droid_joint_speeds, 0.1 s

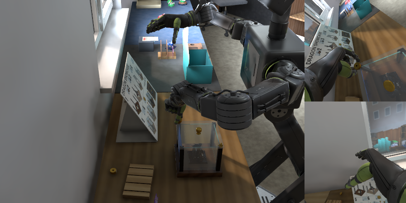R joints 95 59 -68 139 -140 67 -56, 455 -93 1277, 50 72 -47, 86 -36 35, 96, tips 15 -12 123, 21 106 124, 4 106 125, -13 107 122, -28 104 102. L joints 103 46 -114 117 103 -37 -19, 390 76 976, 0 0 -100, -15 99 0, 8, tips 1 -31 124, 29 -65 126, 7 -45 69, -9 -41 62, -21 -41 56. Torso joints 459. Camera 480 1144 1754, 1 -84 -54, -100 0 -2

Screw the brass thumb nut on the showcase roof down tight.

[0.00, 0.00, 0.00, 0.00, 0.00, 0.00, 0.00, 0.00, 0.000, 0.000, 0.000, 0.000, 0.000, 0.000, 0.000, 0.000, 0.000, 0.000, 0.000, 0.000, 0.000, 0.000, 0.000, -0.01, -0.01, 0.00, -0.01, 0.00, 0.00, 0.00, 0.82, 0.033, 0.000, 0.001, -0.041, 0.006, 0.000, 0.000, 0.000, 0.000, 0.000, 0.000, 0.000, 0.000, 0.000, 0.000, 0.000]
